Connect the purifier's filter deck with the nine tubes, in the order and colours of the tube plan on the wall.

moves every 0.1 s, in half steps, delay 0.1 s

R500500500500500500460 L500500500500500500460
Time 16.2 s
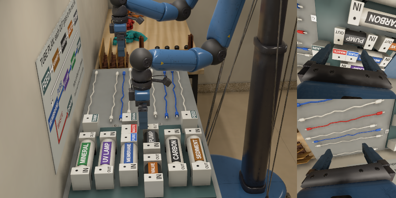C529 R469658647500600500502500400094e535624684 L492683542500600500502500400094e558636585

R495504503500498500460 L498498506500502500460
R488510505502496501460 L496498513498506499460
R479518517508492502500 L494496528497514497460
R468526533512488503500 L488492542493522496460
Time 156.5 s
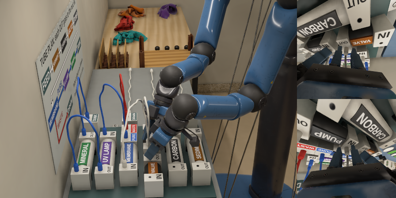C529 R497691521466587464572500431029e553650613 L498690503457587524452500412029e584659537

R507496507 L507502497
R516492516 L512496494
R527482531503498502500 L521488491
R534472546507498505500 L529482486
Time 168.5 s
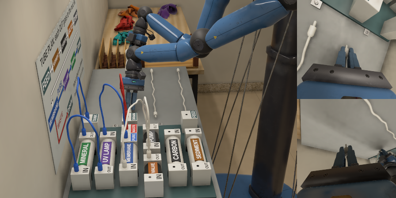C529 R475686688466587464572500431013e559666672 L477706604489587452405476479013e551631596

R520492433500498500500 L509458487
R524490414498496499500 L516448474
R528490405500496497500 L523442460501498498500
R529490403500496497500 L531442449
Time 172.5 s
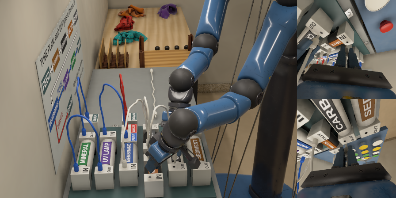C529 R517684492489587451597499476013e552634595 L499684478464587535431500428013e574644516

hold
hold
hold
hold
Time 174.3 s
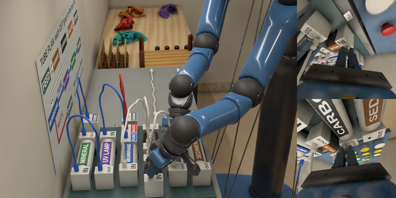C529 R517689492488585449597500477013e552634596 L499689478462586535431499428012e574644516

hold
hold
R500524500506514499500 L500520497498484496500
R500532500508530499500 L501526496496468495500
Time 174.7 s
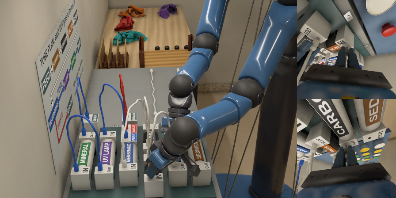C529 R517690492486586451596500472013e552634595 L499690478462586533434499425013e575645517

R500532500507536497500 L501528496498462496500
R500532500505538496500 L501532496499462494500
R500534500508538496500 L501534496500462493500
R500536500508532496500 L501534496500468493500
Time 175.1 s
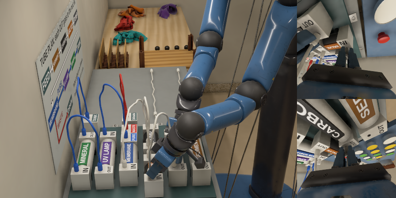C529 R517690492474586456586501450013e555632593 L499690478454586522454498411013e578650521

R497536500506504495500 L500534493500494493500
R496536502506476495500 L499534492500520493500
R496536502506466495500 L499534492499532492500
R496536502507464497500 L499534492499536492500
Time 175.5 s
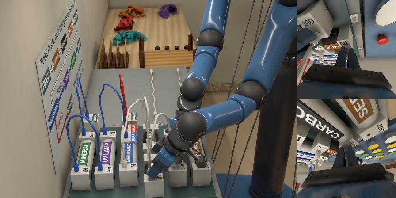C529 R517691492477586454589500455013e554632593 L499690478456586525450499414013e578650521

R496536502508464499500 L497534490497536493500
R496536502508468499500 L499534492497530493500
R497536500508494496500 L499532492497504493500
R497536500508522496500 L500532493499478494500
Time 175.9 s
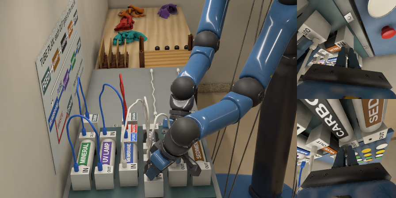C529 R517691492485586451596500471013e552632594 L499691478462587532435499424013e575645516

R500536500507534497500 L502532494499466494500
R500536500507536497500 L502532494497462493500
R501536498508536496500 L501532496497462493500
R500536500506532495500 L501532496500466493500
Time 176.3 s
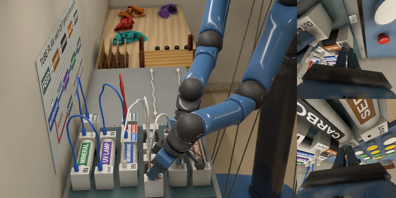C529 R517691492474586456587501450013e555632592 L499691478455587522454499411013e578650521

R497536500506506495500 L499532494502492494500
R497536500506478495500 L499532492500522493500
R496536502505466496500 L497532490500534493500
R496536502507464497500 L497532490499536494500
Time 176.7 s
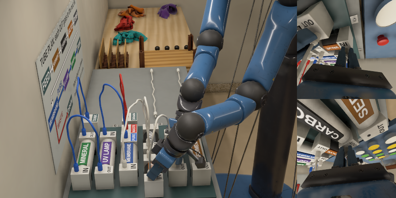C529 R517691492476586456587500452013e555630591 L499691478456587523452499412013e579651522

R496536502507462497500 L499532492496536495500
R496536502508468499500 L500532490496530495500
R497536500508494499500 L500532493499506494500
R498536499507522497500 L502532494499478494500
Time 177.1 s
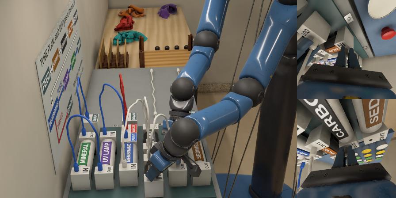C529 R517691492486586451596500473013e552632593 L499692478462587532434499425014e574645516

R500536500507534497500 L502532494499464494500
R500534500507532497500 L502530494499466494500
R497534500508506496500 L500532493499492494500
R496536502506478495500 L499532492499520494500
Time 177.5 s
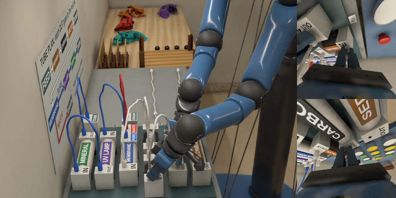C529 R517692492476586455589501454013e554631592 L499692478456587524450499414013e578650521

R496536502507466497500 L499532492497534493500
R496534502507466497500 L499530492497534493500
R498522503506478499500 L499518494501522496500
R499510502504492501500 L500506497
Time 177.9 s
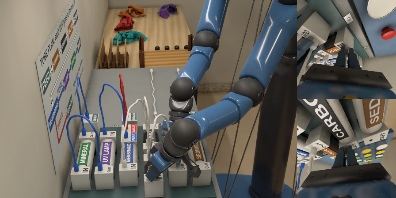C529 R517692492487586451597500476013e552633594 L499692478463586534431499427013e574644516

R502502501503498500500 L501498498501502498500
R502496501 L500492500500500500500
R502494501 L500490500
hold
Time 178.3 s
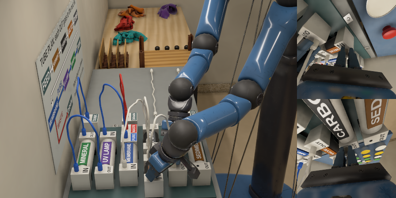C529 R517692492488587452597500477013e552634595 L499692478464587535431500428013e574645516

hold
R502494501499500502516 L500490500500500503516
hold
hold
hold
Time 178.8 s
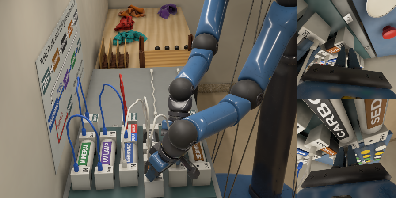C529 R517692492488587452597500477014e552634595 L499692478464587535431500428013e574645516

hold
hold
R501502506 L504502498
R502496514 L509498491
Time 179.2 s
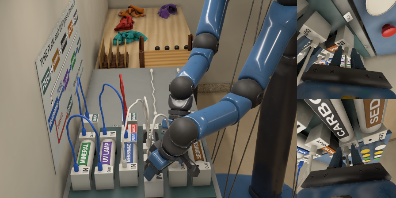C529 R517691492488586451597501477029e552634595 L498690478463586535431499428029e574644516

R504488530502500501500 L519490484498500499500
R509478550505500503500 L529482476497502498500
R508470569509498509500 L535478475493504495500
R501470582512498514500 L537476475489508495500
